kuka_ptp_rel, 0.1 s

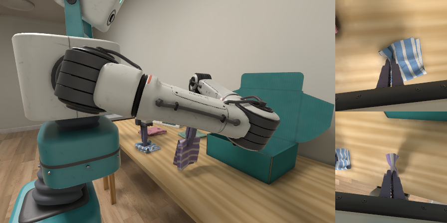R joints 71 27 -68 103 -100 93 70, 436 -35 136, 0 24 -97, 3 -97 -24, 3. L joints 53 68 -70 111 -105 80 47, 395 322 14, 0 -5 -100, 9 -99 5, 4. Torso joints 374. Base. Camera 3 -558 405, 52 83 -20, 85 -53 0

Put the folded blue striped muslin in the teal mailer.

R: GRIP(0.4)
L: GRIP(6.1)
